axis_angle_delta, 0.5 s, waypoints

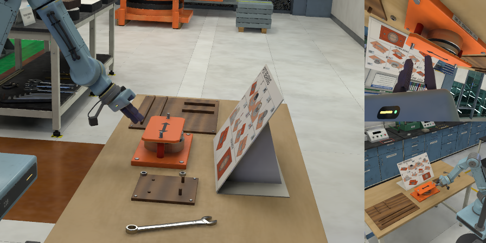R 487 197 113, 71 6 -70, -52 72 -47, 26. Base. Camera 770 -1450 641, -8 95 -30, 99 10 4

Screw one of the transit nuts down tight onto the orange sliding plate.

position: 3.3 -9.6 -2.1; rotation: 0.28 0.83 -0.49 33.8
base: 0.0 0.0 0.0
